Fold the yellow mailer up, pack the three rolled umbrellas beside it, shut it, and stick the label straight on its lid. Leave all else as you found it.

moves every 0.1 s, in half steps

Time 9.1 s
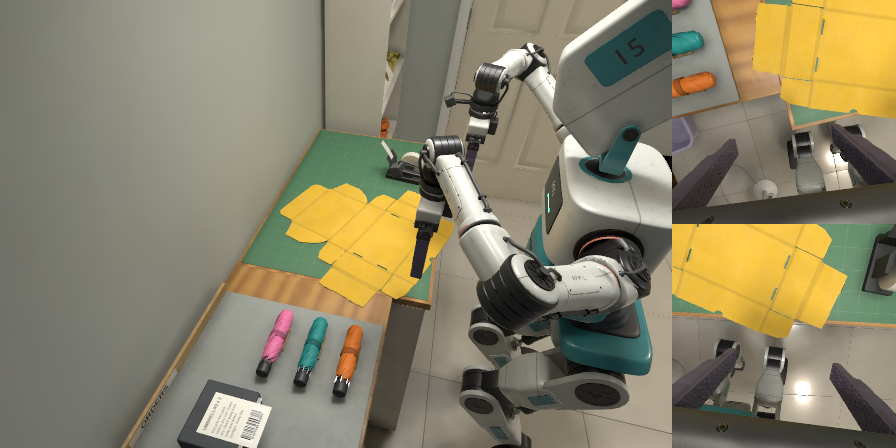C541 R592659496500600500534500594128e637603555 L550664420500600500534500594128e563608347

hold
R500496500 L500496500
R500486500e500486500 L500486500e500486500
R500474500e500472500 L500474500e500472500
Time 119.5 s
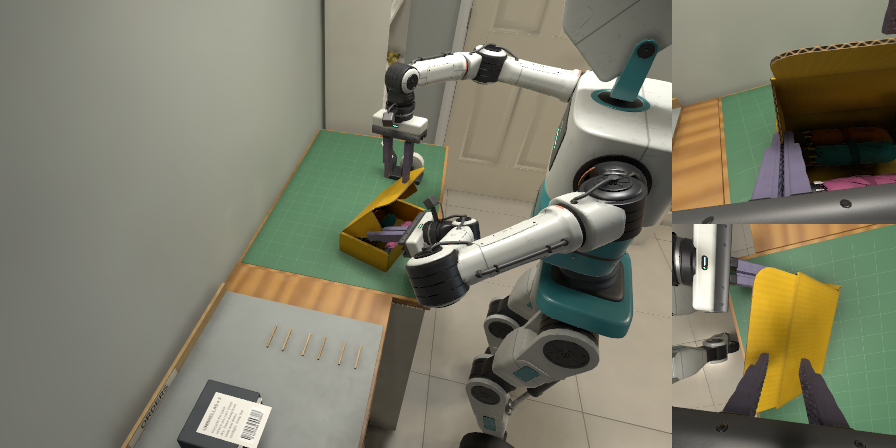C541 R542656482506600495417508555042e598595528 L523684458425546548552497585003e541622366

R513540494
R504542500
R497540504
R491538509
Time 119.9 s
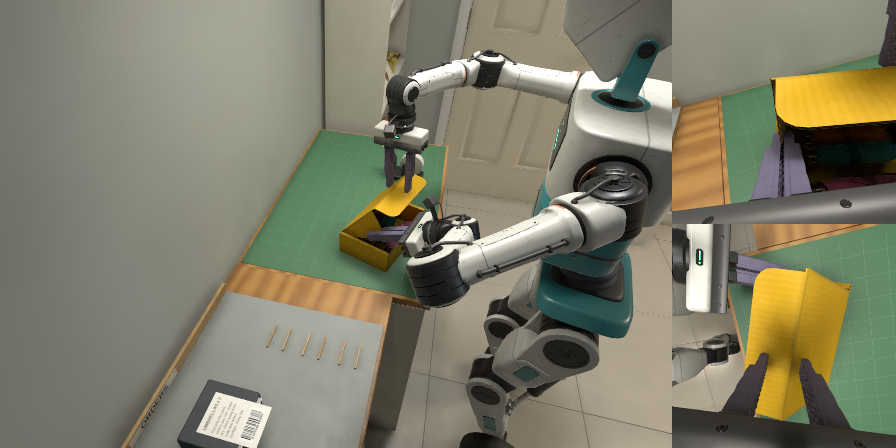C541 R543663481507600495417509555044e599599529 L523684458425547547552497585002e541622366

R487532511
R487526513
R489516510
hold
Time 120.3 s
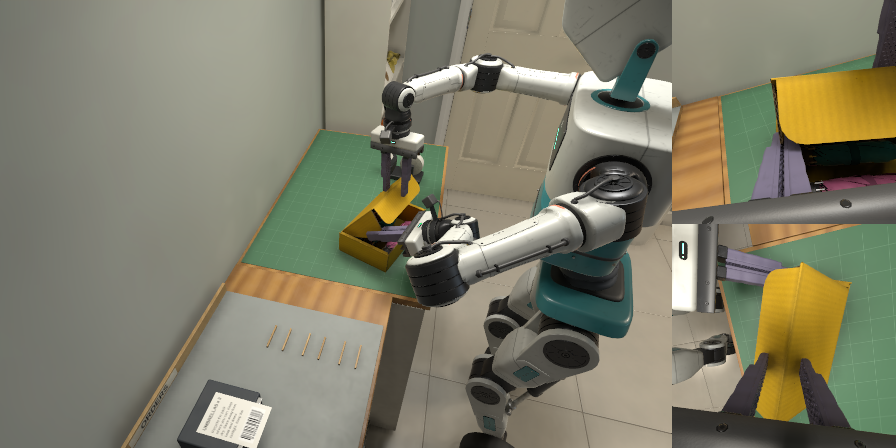C541 R541666482507600495417509555043e598601528 L523684458426547547552497585002e541621366

hold
R496506506503500501473
hold
hold
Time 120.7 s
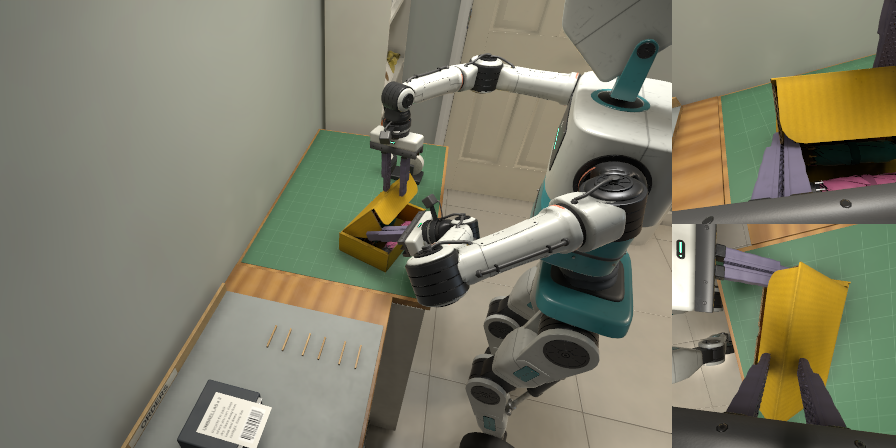C541 R540666483507600496417508555029e598601528 L523684458426547547552497585002e541621366

hold
R504506498501500502500
R500506500505498511500
R495506503511498517500
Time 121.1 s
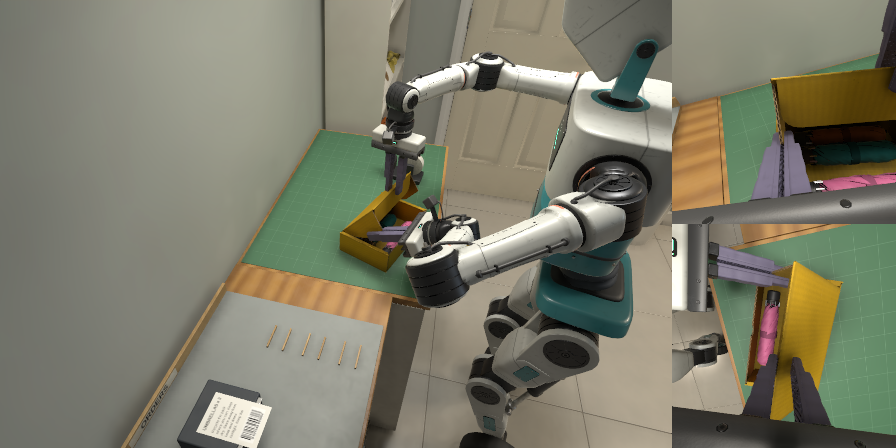C541 R540666483501600499417501556019e599600530 L523684458426547548552497585002e541622366

R492506506513500518496
R488506508512500519500
R490506507506500513500e504492507
R496506504
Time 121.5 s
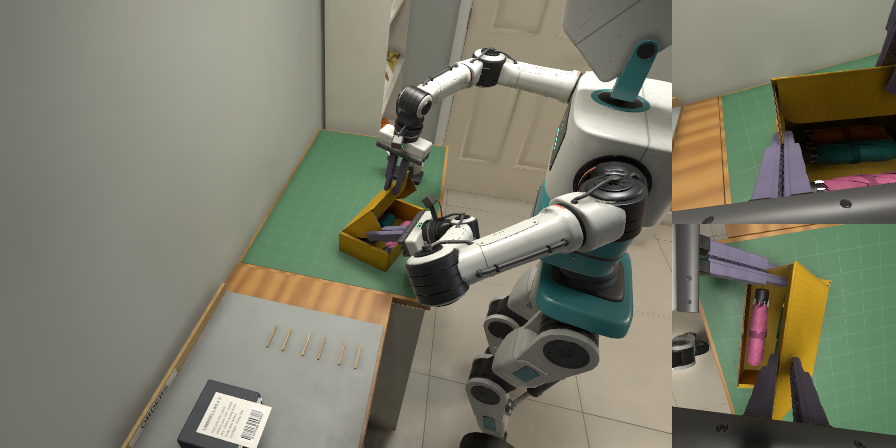C541 R539666484490599506417489555017e600598532 L523684458425548547552497585002e541621366

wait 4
L500500500501500502538
hold
hold
hold
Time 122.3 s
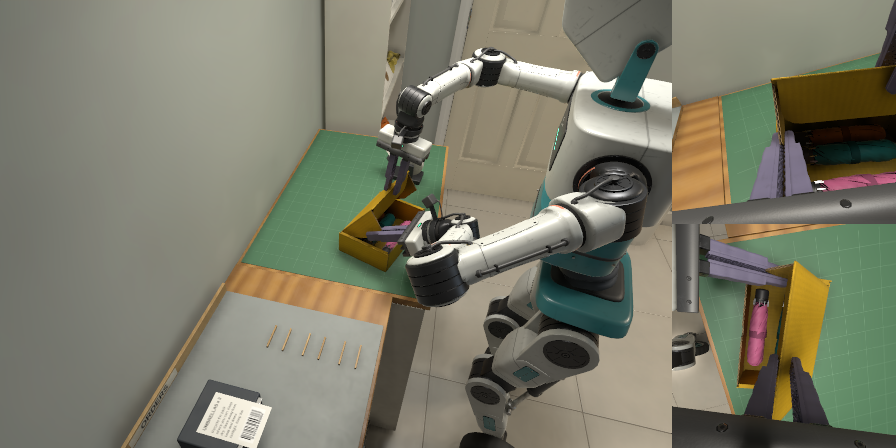C541 R539667484490599506417489555017e600598532 L523684458425547547552497585004e541622366

hold
hold
L504502496497500495500
L522504480482502478500
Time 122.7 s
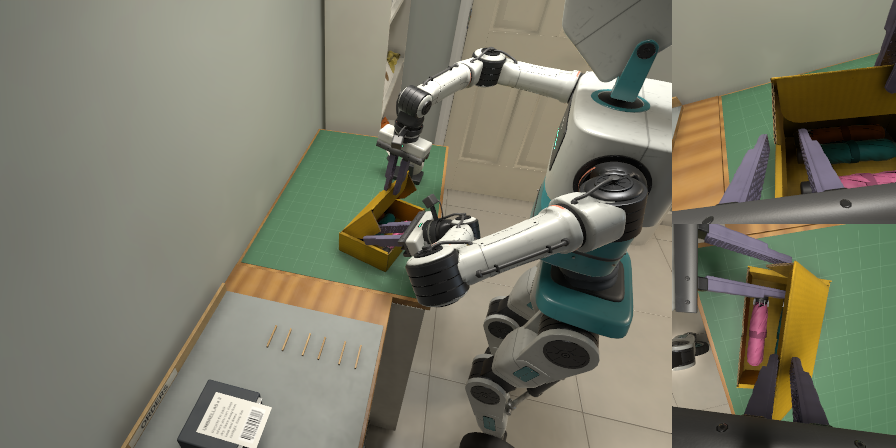C541 R539667484490599506417489555017e600598532 L523684458426548547552497585040e541621366

L533500463470504461500
L517488445468504458500e503416452
L492476430471502459500
L472464427474500461500
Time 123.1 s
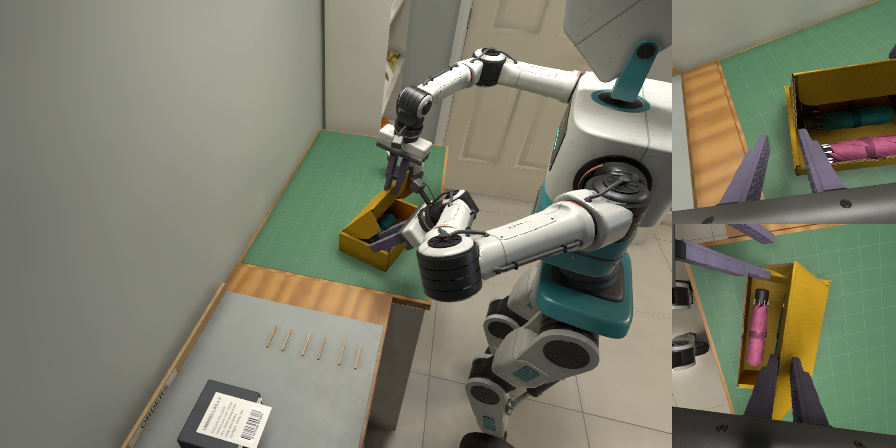C541 R539667484490599506417489555017e600598532 L527682446446577534554501584040e542605356

R499508503504500503500 L463456429481500467500
R504516500511498513500 L461452435486500476500
R513528494516498523500 L465458444489500483500
R518538491521498534500 L480476470
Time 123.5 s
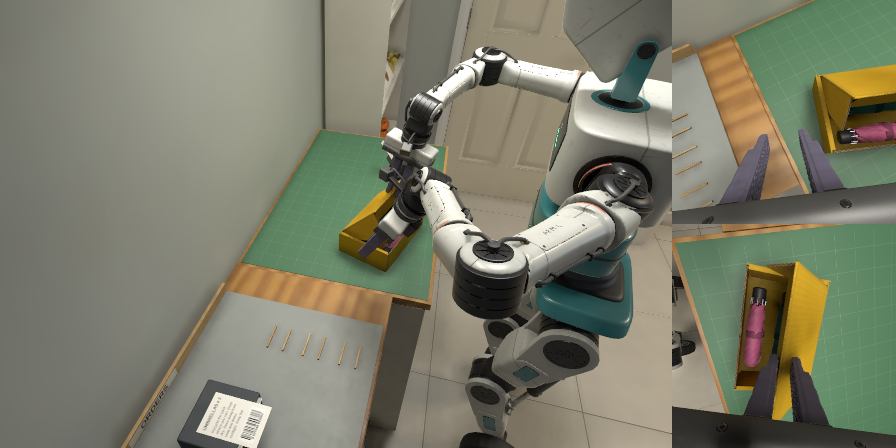C541 R541669483481597513418477553017e601598533 L519671432462589525554500584040e550596342

R521546489526500539500 L494496492498500496500
R521552489527500540500
R520552490527500540500
R516550492526500539500e473526446
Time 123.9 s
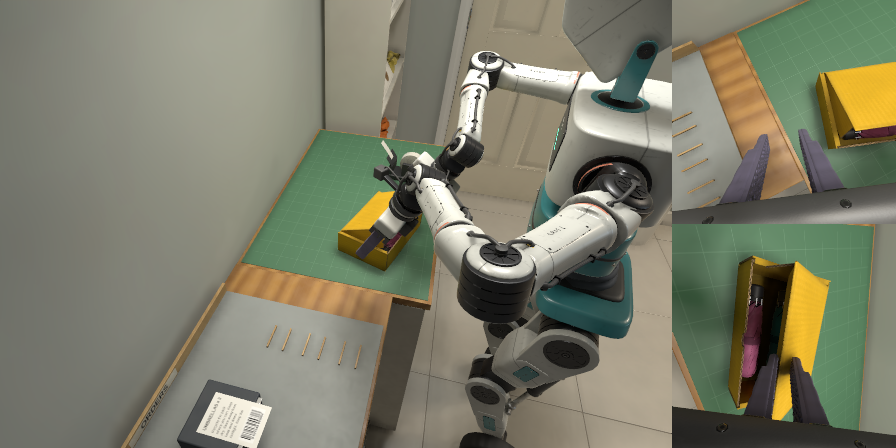C541 R545679480452582531431443544018e598601528 L518671431463590524554500584040e551596341

R511544495521500534500
R505526497512500519500
R502508499
L500500500
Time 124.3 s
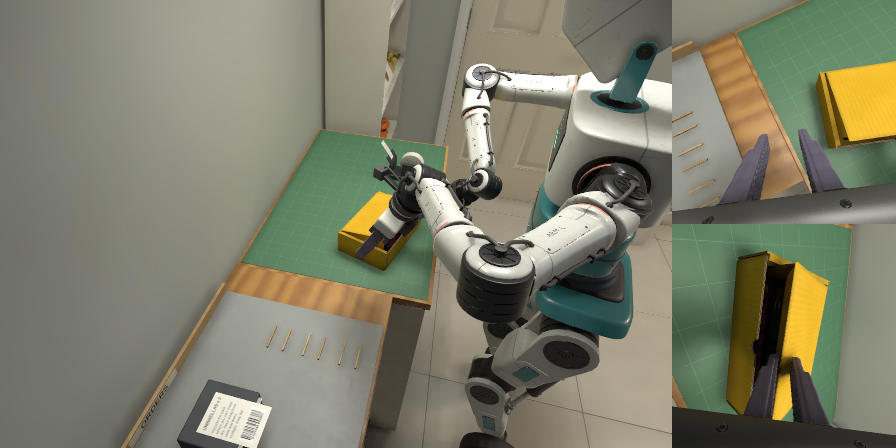C541 R547684479439569539442428538018e595605520 L518671431463590524554500584040e551596341

hold
hold
R500500500500500500533 L500500500500500500493
hold
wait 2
